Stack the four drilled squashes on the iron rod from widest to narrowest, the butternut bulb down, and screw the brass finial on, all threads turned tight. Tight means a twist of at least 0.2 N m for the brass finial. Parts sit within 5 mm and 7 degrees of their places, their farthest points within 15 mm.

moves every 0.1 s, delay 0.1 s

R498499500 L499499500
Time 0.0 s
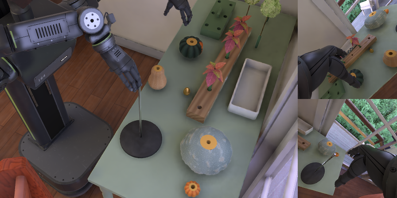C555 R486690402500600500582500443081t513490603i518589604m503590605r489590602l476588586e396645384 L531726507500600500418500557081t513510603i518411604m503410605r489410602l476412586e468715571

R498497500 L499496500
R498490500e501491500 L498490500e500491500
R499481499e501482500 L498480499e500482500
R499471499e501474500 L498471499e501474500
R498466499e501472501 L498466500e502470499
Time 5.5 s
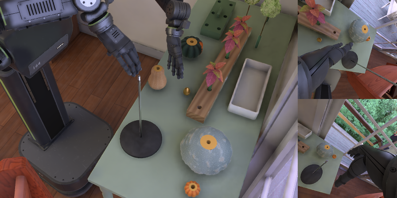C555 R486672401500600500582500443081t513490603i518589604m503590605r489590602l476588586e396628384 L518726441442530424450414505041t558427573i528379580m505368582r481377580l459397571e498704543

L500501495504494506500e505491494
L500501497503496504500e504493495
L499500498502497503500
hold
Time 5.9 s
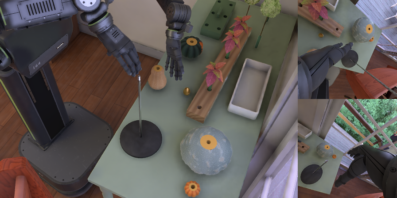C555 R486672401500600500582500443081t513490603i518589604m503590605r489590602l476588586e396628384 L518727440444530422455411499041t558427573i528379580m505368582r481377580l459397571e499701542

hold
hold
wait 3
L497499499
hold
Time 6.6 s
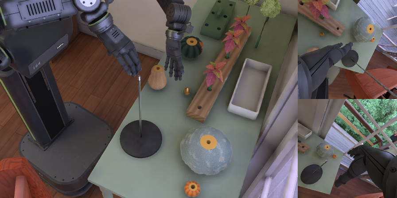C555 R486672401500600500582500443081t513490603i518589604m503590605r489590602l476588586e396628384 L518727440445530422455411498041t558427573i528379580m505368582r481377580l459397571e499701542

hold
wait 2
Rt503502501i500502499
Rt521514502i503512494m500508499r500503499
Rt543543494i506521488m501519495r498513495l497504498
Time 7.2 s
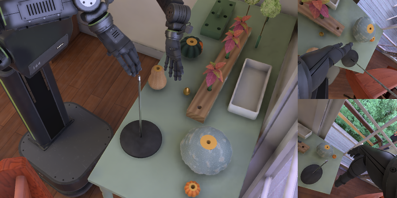C555 R486672401500600500582500443081t515491604i518589604m503590605r489590602l476588586e396628384 L518727440445530422455411498041t558427573i528379580m505368582r481377580l459397571e499701542

Rt544568477i510530477m501535484r494524487l490510492
Rt524567469m501532480r493524484l487511490
Rt503546475r494520482l486513486
Ri502507491m501508490r496512487
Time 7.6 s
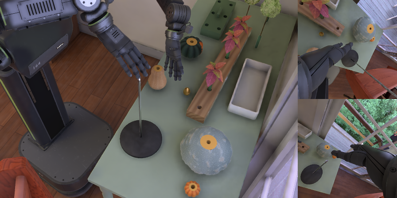C555 R486672401500600500582500443045t562565578i527618585m504628587r483618586l464598577e396628384 L518727440445530422455411498041t558427573i528379580m505368582r481377580l459397571e499701542

Rt495508495l495506492
hold
R499500501t499501499
R504501502502501499500
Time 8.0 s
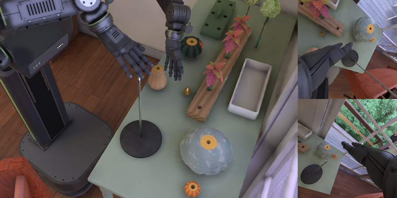C555 R486672402500600500582500443039t557573573i528620581m505629585r480624578l459604569e396628384 L518727440445530422455411498041t558427573i528379580m505368582r481377580l459397571e499701542

R511504505506502497500e514509493
R521508509512505494500e523517486 L499499500
R531512512518508492500e532527480
R541516514525511490500e540536476
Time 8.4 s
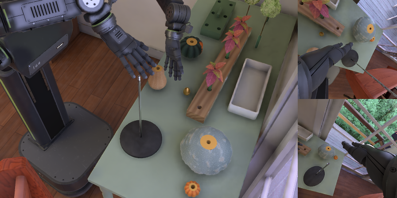C555 R490674404504600508580502440039t558573573i528620581m505629585r480624578l459604569e402632381 L518727440445530422455411498041t558427573i528379580m505368582r481377580l459397571e499701542

R548519513531516490500e545547473
R552523509537520490500e547558472
R555527502542526491500e546569472
R555533491546531492500e543578474
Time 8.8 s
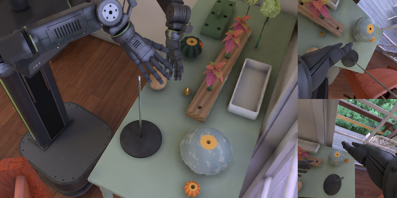C555 R510681409522588543567519428039t558573573i528620581m505629585r480624578l459604569e417649372 L518727440445530422455411498041t558427573i528379580m505368582r481377580l459397571e499701542

R554540479548536495500e537583478
R549549468549540498500e530587482
R543558459547541501500e522588487
R534566453544541504500e514584491
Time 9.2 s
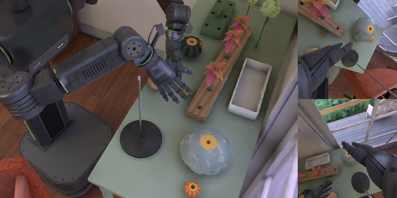C555 R527694401549555567537557427039t558573573i528620581m505629585r480624578l459604569e427676365 L518727440445530422455411498041t558427573i528379580m505368582r481377580l459397571e499701542

R524569451539539507500e507576496 Le501501498
R515567455533535508500e503564499
R508559462526529507500e500552501
R503546472518521506500e498537502 L498499500
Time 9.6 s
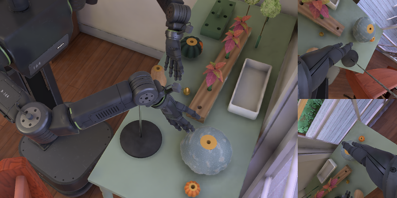C555 R535713387570535562508583444039t558573573i528620581m505629585r480624578l459604569e428698363 L518727440445530422455411498041t558427573i528379580m505368582r481377580l459397571e499701542

R500529483510513503500e499524502
hold
hold
R498500499500501500500
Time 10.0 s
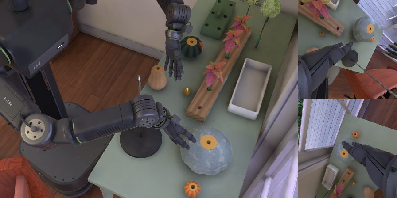C555 R536722381578530555498589455039t558573573i528620581m505629585r480624578l459604569e428704364 L518727440445530422455411498041t558427573i528379580m505368582r481377580l459397571e499701542

hold
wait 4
R497498500
hold
hold
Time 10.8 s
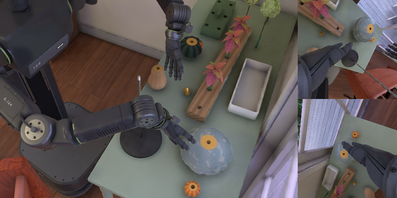C555 R535722381578530555497589455039t558573573i528620581m505629585r480624578l459604569e428704363 L518727440445530422455411498041t558427573i528379580m505368582r481377580l459397571e499701542

hold
R496503501 L505504497498502501500
R493509502 L512509494496503503500
R490517503 L522517486493506505500
R487523503 L530523479490508507500
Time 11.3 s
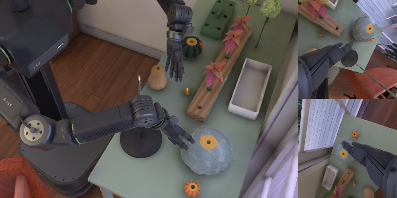C555 R534724382578530555498589455039t558573573i528620581m505629585r480624578l459604569e426705362 L521729438441525423458409503041t558427573i528379580m505368582r481377580l459397571e501704539

R485526503 L532526471488509508500
R485526503 L531526467487508508500
R487521502 L523521470489506506500
R490515502 L515515477491504504500e508514465
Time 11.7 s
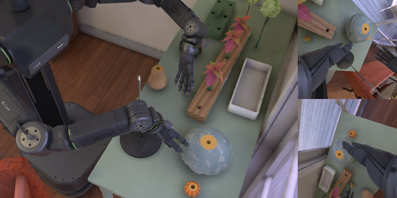C555 R530733383578530554497589455039t558573573i528620581m505629585r480624578l459604569e422711360 L531737428432509427468407518041t558427573i528379580m505368582r481377580l459397571e505712525

L507508486
R496503501 L503503494498500501500
L500500498
hold
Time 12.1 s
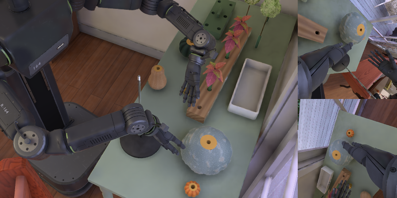C555 R529735383578530555498589455039t558573573i528620581m505629585r480624578l459604569e421712359 L533739425431504428470407523041t558427573i528379580m505368582r481377580l459397571e506713520

hold
hold
B501503498
B502510492
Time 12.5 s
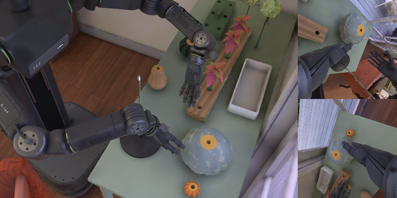C555 R528735383578530555497589455039t558573573i528620581m505629585r480624578l459604569e421712359 L533739425431505428470407523041t558427573i528379580m505368582r481377580l459397571e506713520

B505521484
B508532476
B510542469
B512550463
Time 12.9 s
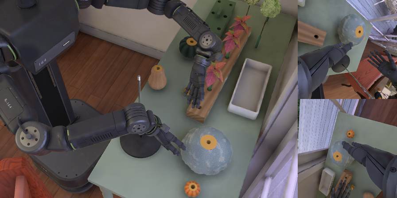C555 R532735382582530549494589455039t558573573i528620581m505629585r480624578l459604569e423712366 L539739423426505433472407525041t558427573i528379580m505368582r481377580l459397571e519713520

B514555459
B515559456
B515560455
B515559455
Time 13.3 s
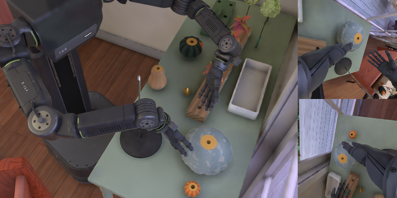C555 R540735381587530538488589456039t558573573i528620581m505629585r480624578l459604569e430712379 L552739421418505443475407528041t558427573i528379580m505368582r481377580l459397571e545713519

B514556458
B513551462
B511544467
B509535473
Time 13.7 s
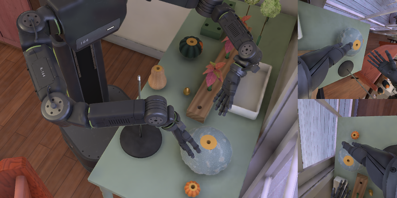C555 R547735379591530527483589458039t558573573i528620581m505629585r480624578l459604569e436712389 L564739417412504453479407531041t558427573i528379580m505368582r481377580l459397571e567713515

B506525481
B503513490
hold
hold
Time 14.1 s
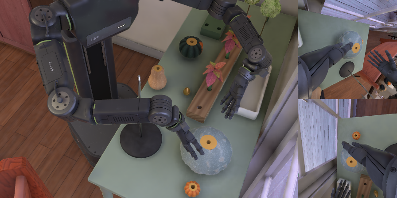C555 R548735378592530524482589458039t558573573i528620581m505629585r480624578l459604569e438712392 L567739415410504457480407532041t558427573i528379580m505368582r481377580l459397571e574713514

hold
hold
hold
R498504501 L503500493501499498500
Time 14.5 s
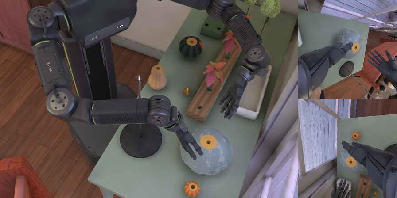C555 R548735378592530524482589458039t558573573i528620581m505629585r480624578l459604569e439712392 L567739415410505456480407532041t558427573i528379580m505368582r481377580l459397571e574713514

R495509501 L505501484502498495500
R491517501 L510505469505496492500
R490524502 L513509458507494489500
R489527502500501500500 L510515453509492487500
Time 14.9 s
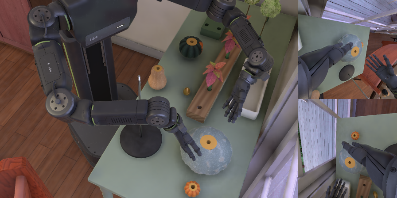C555 R546741378592530524482589458039t558573573i528620581m505629585r480624578l459604569e437714393 L570742405413515453471408526041t558427573i528379580m505368582r481377580l459397571e573712505

R489526503 L505518454509490487500
R490521504 L500518463508491489500
R491515503 L497514474506493492500
R494508503 L496509486504496495500
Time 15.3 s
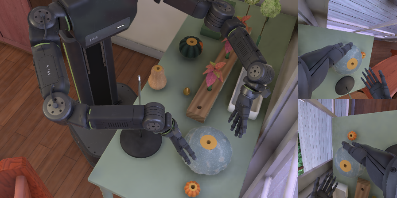C555 R543748379592530523482589458039t558573573i528620581m505629585r480624578l459604569e433718393 L571748393419528448459410515041t558427573i528379580m505368582r481377580l459397571e569711492

R497504502 L497504494
hold
hold
hold
R499504501 L499505500
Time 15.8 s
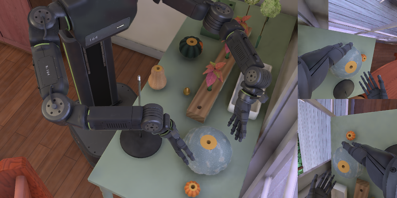C555 R543749379592530523481589458039t558573573i528620581m505629585r480624578l459604569e433719393 L571749392421530447457411514041t558427573i528379580m505368582r481377580l459397571e568710490

R500510501 L498511500
R501520502 L498520500
R502527502 L498527501
R502532503 L498531501
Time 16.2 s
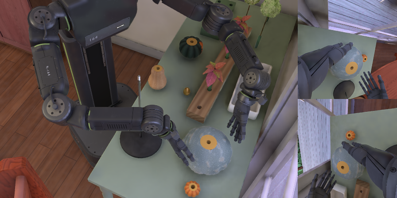C555 R544754379592530524482589459039t558573573i528620581m505629585r480624578l459604569e433721394 L570754391420530447457411514041t558427573i528379580m505368582r481377580l459397571e567713489

R502531502 L497531501
R501526502 L497525500
R500519502 L498519501
R500510502 L498511501
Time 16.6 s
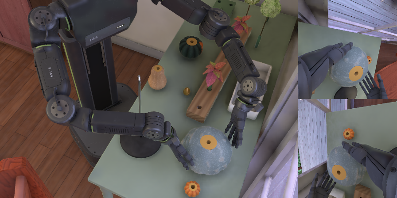C555 R544763380592530524482589459039t558573573i528620581m505629585r480624578l459604569e435725396 L570763391420530447457411514041t558427573i528379580m505368582r481377580l459397571e565717488

R499505501
hold
hold
hold
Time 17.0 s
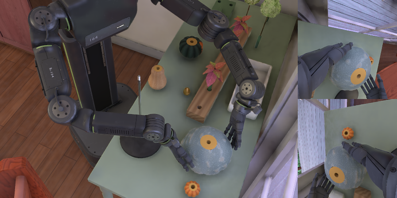C555 R544765380592530523482589458039t558573573i528620581m505629585r480624578l459604569e435726396 L570765391421530447457411514041t558427573i528379580m505368582r481377580l459397571e564718488

R501501502i500500499m500500499r501496505l500498502 L496501500i500501500m500502503r500501501l500501500
R504504503i500496504m500495505r501491510l501495506 L494503499i499505505m500507508r501505506l501504504e498499496
R506504504i499493507m500493507r502488512l502493508 L492504498i499507507m500510511r501508508l501506506
R507502505m500494505r500498502l502492508 L492502497i499505505m500509509r501506506l501505504
R509500506i500499500m499506493l501497503 L490500496i500504503m500504503r499496495l499498497
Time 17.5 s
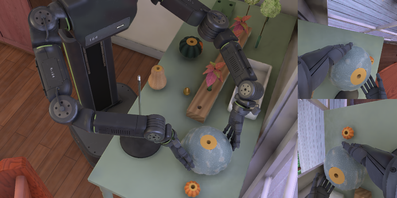C555 R545766380592531523481589458033t558573573i528614589m505624592r482619584l460598576e436726397 L569766391421531447456411513034t558427573i527386589m505375591r482381585l460403578e564718487

R512500508i501507493m499507492l500500499 L486499494i501494493m500499499r499496495l499495494
R512500508i500505495m499503496r500496505 L485499494t498499499i501495494m499500500r500498497l499496496
R511500507t498502499i500501499m500498502r500493508l500498502 L485500494t497498499i500498498m499504504r500502502l500499499
R509500506t496503499i500497503m500495505r500490510l500496505 Lt496497499i499501500l500501501
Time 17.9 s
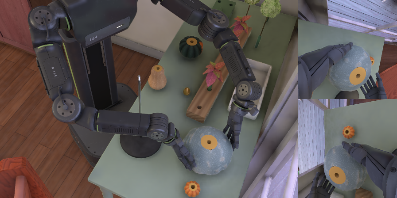C555 R547766381592533523479588457038t558573573i528619583m505629586r482623580l460600573e439725398 L568766391422533447454412512037t556426573i528382585m505372587r481377580l460399573e564717487

Rt495503499i500498502m500497503l501495505 Lt496497498i500501501m499506506r500503503
Rt496503499 Lt496497499
Rt497502499 L488500496t497498499
Rt497502499
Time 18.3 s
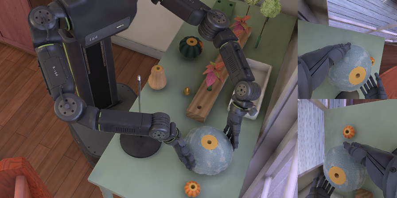C555 R548766381591535523477587457033t553577571i528618584m505628587r482622581l460599575e440725398 L568766390422535447453413512033t551422571i529382584m506372586r481376579l460399573e564717487

Lm499506507
hold
Lt499500500
R507497506 L488499496
R506492506 L488493496498500505500
R505485506 L487486496
R502474503502499494500 L483475494498499505500
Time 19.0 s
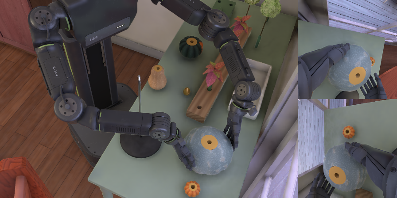C555 R548765381591535523477588457033t551578571i528618584m505629586r481622580l460600574e439725397 L568765390422534447454412511033t550422571i528382584m505370585r481376579l460398572e565717488

R497463500502497494500i500498502m500497503 L477464492497498504500
R486457492502494495500 L465459487497495504500
R476457484502491495500 L453459480497493504500e502485496
R467456478502490495500 L443458476498491504500
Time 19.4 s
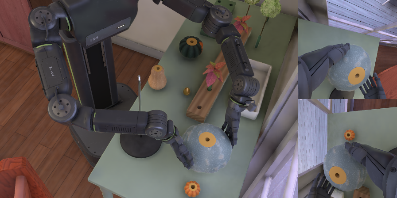C555 R541754376590534528480588456033t551578571i528618584m504629586r481623580l460600574e434720394 L560753387426534442453412509033t550422571i528382584m505370585r481376579l460398572e567712490

R462455478502490495500 L438457475498492504500
R464450487 L442452482498494504500
R471447498 L450449489497498504500
R479450507 L461451496
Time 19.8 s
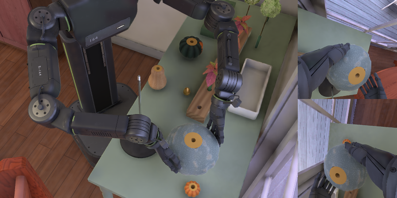C555 R528742370588534534483588455033t551578571i528618584m504629586r481623580l460600573e422714389 L547742382430534437452412505034t550422571i528382584m505370585r481376579l460398572e568705488

R487456511502500495500 L470457498497502504500
R493466512 L476466499
R498475510 L481475498
R502483509 L484484498497502504500
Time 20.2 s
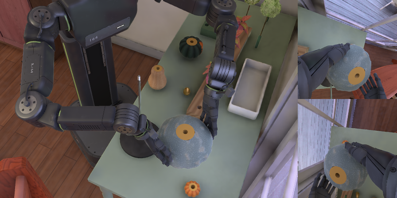C555 R522730371588534533483588455033t551578571i528619583m504629586r481623580l460600573e416710388 L541730383430534438452412506034t550422571i528382584m505370585r481376579l460398572e568700488

R505489509502500496500 L487490497
hold
hold
hold
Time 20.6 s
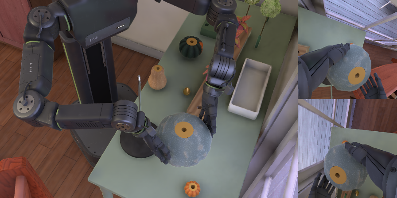C555 R522729372588535533483588455033t551578571i528619583m504629585r481623580l460600573e416709388 L541729383429534438452412506034t550422571i528382584m505370585r481376578l460398572e568700488

Le497501494
R507492508 L489493497
R507487508e505496501 L490487497e497492495
R507479508e505489501 L490479497e497485495
R507470508e506481501 L490471497e497479494
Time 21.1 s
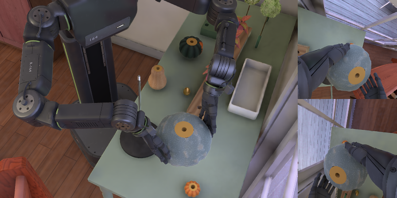C555 R522727371588535533483588455033t551578571i528619583m504629585r481623580l460600573e416707388 L541727383429534438453412507034t550422571i528382584m505370584r481376578l460398572e569696488

R507463508e506475501 L489464497e497475494
R507461508e506472501 L489462497e497473494
R507463508e506473501 L489463497e497473494
R507465508e506474501 L490465497e497474494
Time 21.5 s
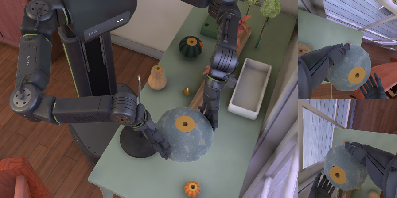C555 R522716371588534533483588455033t551578571i528619583m504629585r481623580l459600573e416697387 L540716383429534438453412506034t550422571i528381584m505370584r481376578l460398572e569687488

R507467508e505475501 L490467497e497475494
R507468508e505476501 L490468497e497476494
R507469508e505477501 L490469497e497477494
R507470508e505478501 L490470497e497479494
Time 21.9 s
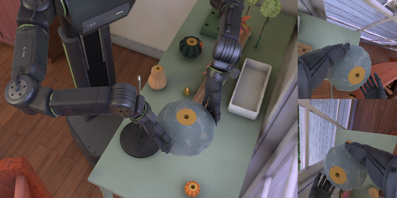C555 R522707371588534533483588455033t551578571i528619583m504629585r481623580l459600573e416688387 L541707383429534438453412506034t550422571i528381584m505370584r481376578l460398572e569677488

R507472508e505479501 L490472497e497480494
R507473508e505480501 L489473497e497480494
R507473508e505481501 L489473497e497481494
R507474508e506482501 L489474497e497482494
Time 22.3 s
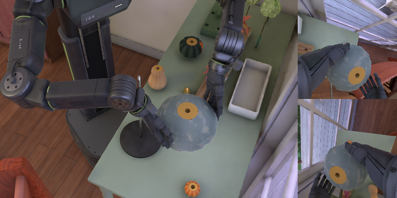C555 R522700371588534533483588455033t551578571i528619583m504629585r481623580l459600573e416680387 L541700383429534438453412506034t550422571i528381584m505370584r481376578l460398572e569669488

R507477508e505484502 L490477497e497484494
R507483508e505488502 L490484497e497488494
Le497494495
hold
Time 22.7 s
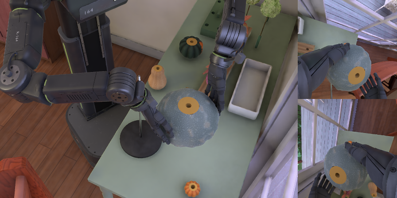C555 R522694371588534533483588455033t551578571i528619583m504629585r481623580l459600573e416674388 L541694383429534438453412507034t550422571i528381584m505370584r481376578l460398572e569664488

hold
hold
hold
R504489510 L487489500
R501483513 L483483502
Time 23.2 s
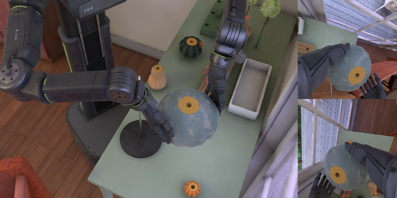C555 R522694371588534533483588455033t551578571i528619583m504629585r481623580l459600573e416674388 L540694383429534438453412507034t550422571i528381584m505370584r481376578l460398572e569663488

R496473516502499495500 L478473506
R492464520 L474464509498500504500
R487453524e487479497 L469453513
R483444527502498495500e485465496 L465444516
